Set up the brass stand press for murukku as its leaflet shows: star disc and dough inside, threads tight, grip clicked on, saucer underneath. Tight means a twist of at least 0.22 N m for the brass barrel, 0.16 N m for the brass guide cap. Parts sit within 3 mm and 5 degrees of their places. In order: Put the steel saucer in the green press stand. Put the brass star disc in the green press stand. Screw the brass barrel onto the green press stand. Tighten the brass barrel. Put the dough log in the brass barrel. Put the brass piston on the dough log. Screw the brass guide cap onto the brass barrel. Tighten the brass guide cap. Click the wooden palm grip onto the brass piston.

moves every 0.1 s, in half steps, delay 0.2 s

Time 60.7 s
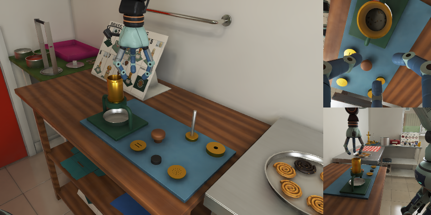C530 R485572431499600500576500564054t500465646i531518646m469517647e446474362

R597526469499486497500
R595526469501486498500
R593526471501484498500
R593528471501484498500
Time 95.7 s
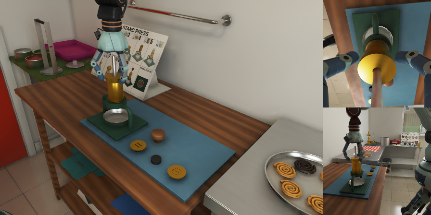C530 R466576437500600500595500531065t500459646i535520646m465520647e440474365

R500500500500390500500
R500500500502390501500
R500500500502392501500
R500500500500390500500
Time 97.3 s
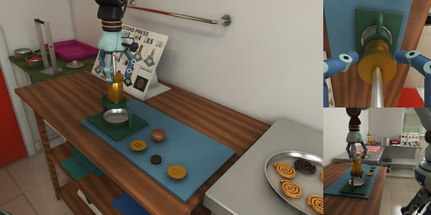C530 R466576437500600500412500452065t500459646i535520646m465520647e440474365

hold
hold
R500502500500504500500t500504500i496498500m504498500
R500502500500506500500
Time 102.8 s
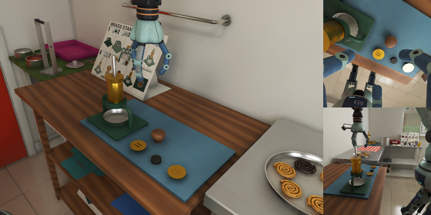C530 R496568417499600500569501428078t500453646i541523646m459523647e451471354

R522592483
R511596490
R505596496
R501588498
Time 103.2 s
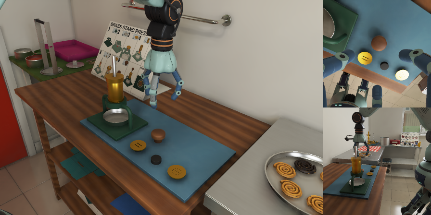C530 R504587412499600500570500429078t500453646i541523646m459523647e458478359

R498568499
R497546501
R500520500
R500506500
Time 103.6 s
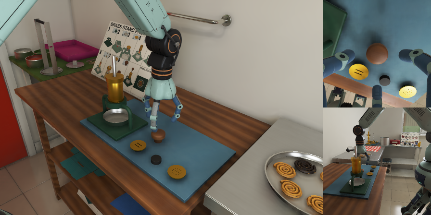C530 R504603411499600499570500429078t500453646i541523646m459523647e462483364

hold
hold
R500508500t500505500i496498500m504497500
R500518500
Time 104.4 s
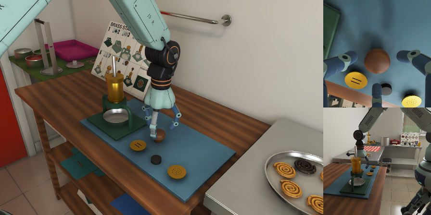C530 R504610412500600500570500429069t500458646i537521646m463521647e464487366

R499516502t500504500i496498500m505497500
R500508500t500504500i496498500m505497500
Rt500504500i496498500m505497500
Rt500504500i496498500m505497500
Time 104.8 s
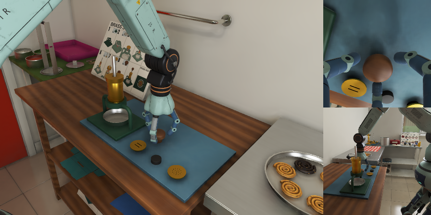C530 R504615412500600500570500429058t500463646i533519646m469518647e465490368

R500500500t500504500i496498500m505497500
Rt500504500i496498500m505497500
Rt500504500i496498500m505497499
Rt500504500i496498500m502499499
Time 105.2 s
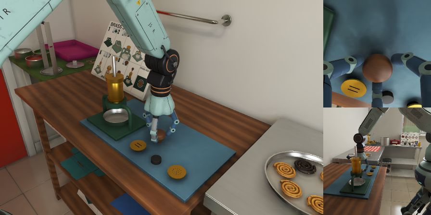C530 R504615412500600500570500429047t500468646i528516646m474515647e465490368

Rt500501500i499499500m502499499
Rt500508497i489493496m512493495
R500498500t500516494i479488490m522487489
R500478500t500521491i473484485m528484484
R497454501500498500500m526485485
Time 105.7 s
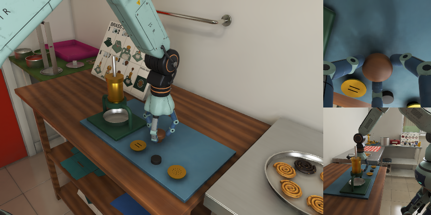C530 R504615412500600500570500429043t500470646i527515647m476514646e465490368

R492428505500494500500i474486487m526485486
R486408510500490500500
R475400517500486500500
R466404524500480500500
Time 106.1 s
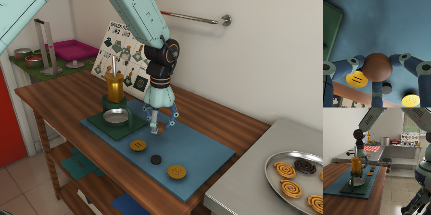C530 R503606412500600500572500430040t500471646i525514646m478513646e462485365

R458406530500474500500
R453412534499470502500
R449414536499468502500
R446416537499466502500
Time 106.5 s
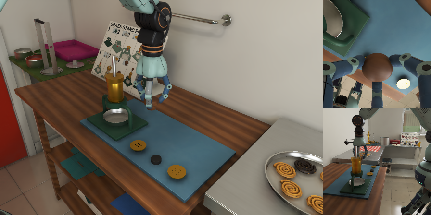C530 R495582418501600501583500444040t500471646i525515646m478513646e451473358

R446416537500466500500
R448416538500468500500
R448416538501468503500
R446416537501466503500
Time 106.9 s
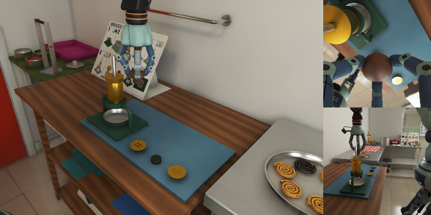C530 R484566425501600500593499464040t500471646i525515646m478513646e445469356

R447420535500468500500
R450428535500470500500
R461454528499476502500
R474480519499482502500
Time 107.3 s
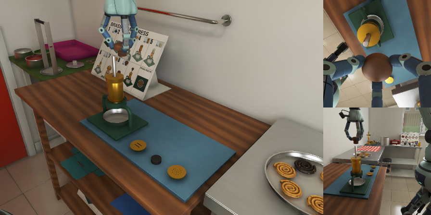C530 R472547432501600501599499488040t500471646i525515646m478513646e439467354

R486494510
hold
hold
hold
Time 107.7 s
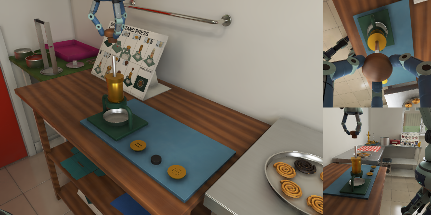C530 R466540437500600500600500502040t500471646i525515646m478513646e437467356

R502510497
R504520493
R503532495
R501538498
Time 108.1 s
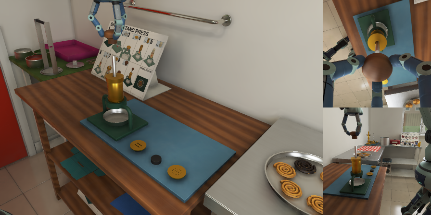C530 R466542436500600500600500502040t500471646i525515646m478513646e437467356

R500542500
R500536500
R500528500
R500520500
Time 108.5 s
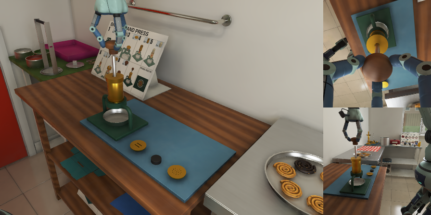C530 R466551436500600500600500502040t500471646i525515646m478513646e438468357

R500510500
hold
hold
R500502500
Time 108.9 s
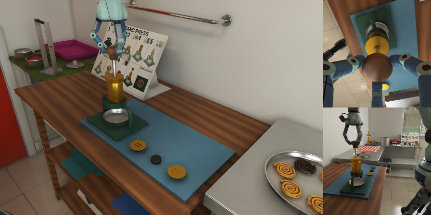C530 R466554436500600500600500502040t500471646i525515646m478513646e438469358

R500506500
R500526500
R500538500
R500518500
R500490500
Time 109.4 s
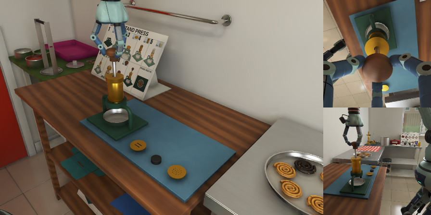C530 R466556436500600501600500502040t500471646i525515646m478513646e438469358

R500474500
R500464500
R500468500
R500476500
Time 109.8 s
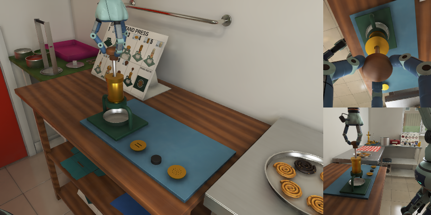C530 R466553436500600500600500502040t500471645i525515646m478513646e438469358

R500484500
R500490500
hold
hold
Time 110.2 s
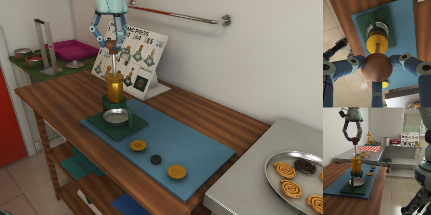C530 R466549436500600500600500502040t500471646i525515646m478513646e438468357

R500506500
R500520500
R500528500
R501526498
R501514498
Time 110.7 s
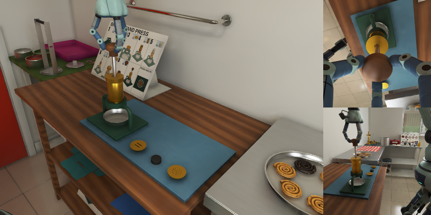C530 R466552436500600500600500502040t500471646i525515646m478513646e438468357

R498504499
hold
R500498500
hold
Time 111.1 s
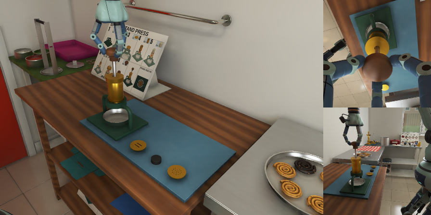C530 R466555436500600500600500502040t500471646i525515646m478513646e438469358

R500500500t500514495i482489492m519489491
Rt500504499i494497498m506497498
R500498500t500499500i501501500m499501500
Rt500497500i503502500m497502500
R500494500t500495500i504503500m495503500
R500476500t500481500i516509500m481511499
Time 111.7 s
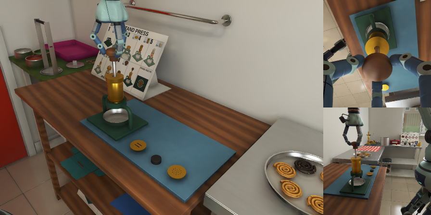C530 R466555436500600500600500502043t500469646i527516646m476514647e438469358

R498458492t500479500i518510500m479512500
R486454465t500484500
R475462437
R468476416
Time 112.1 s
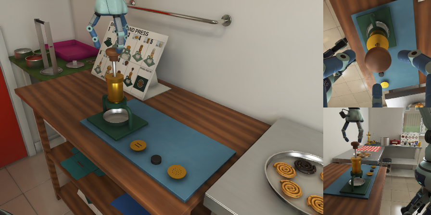C530 R465548433500600500600500502084t500449646i543525646m457525647e436466354

R464488407
R464494407
R468496416
R475498435
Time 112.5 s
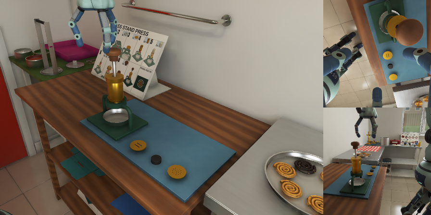C530 R459544416500600501600500502089t500447646i546526646m454527647e432459340

R483498456
R492498479
R499500494
hold
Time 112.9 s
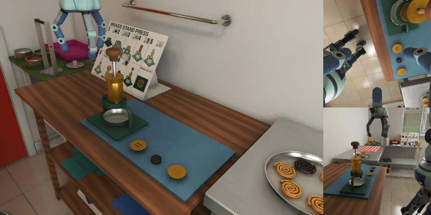C530 R454544403500600501600500502090t500447646i546526646m454527646e427455326

hold
hold
hold
hold
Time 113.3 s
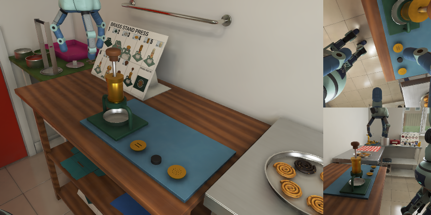C530 R454544403500600500600500502090t500447646i546526646m454527646e427455326

hold
hold
hold
hold
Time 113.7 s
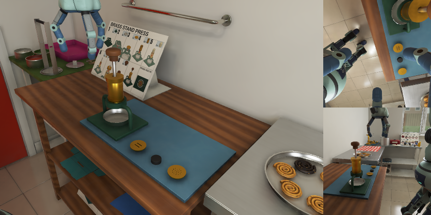C530 R454544403500600500600500502090t500447646i546526646m454527646e427455326

hold
hold
hold
hold
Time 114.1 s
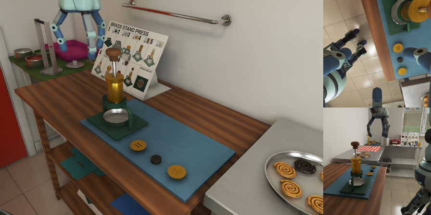C530 R454544403500600500600500502090t500447646i546526646m454527646e427455326

done
